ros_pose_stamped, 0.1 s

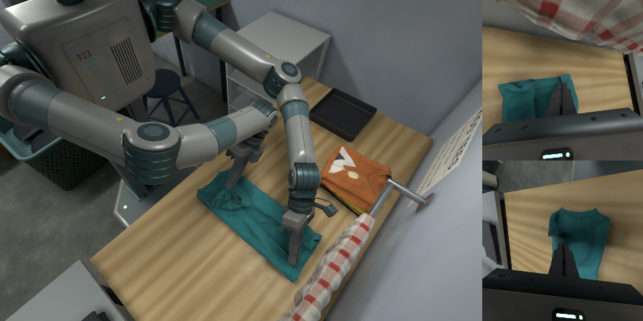R 511 60 863, -1 -53 -85, 7 84 -53, 3. L 799 20 814, 36 -48 -80, 1 -86 52, 3. Base. Camera 822 -233 1608, -38 43 -82, 75 67 0
right_pose: {position: {x: 0.5110, y: 0.0598, z: 0.8625}, orientation: {x: 0.034, y: 0.960, z: -0.278, w: 0.003}}
right_gripper: {position: 0.0030}
left_pose: {position: {x: 0.7992, y: 0.0195, z: 0.8144}, orientation: {x: 0.947, y: 0.052, z: 0.177, w: 0.263}}
left_gripper: {position: 0.0025}
base: {forward: 0.0000, left: 0.0000, turn_left: 0.000}

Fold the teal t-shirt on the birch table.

right_pose: {position: {x: 0.5092, y: 0.0764, z: 0.8382}, orientation: {x: 0.026, y: 0.952, z: -0.305, w: 0.008}}
right_gripper: {position: 0.0052}
left_pose: {position: {x: 0.7992, y: 0.0251, z: 0.8098}, orientation: {x: 0.941, y: 0.056, z: 0.177, w: 0.284}}
left_gripper: {position: 0.0055}
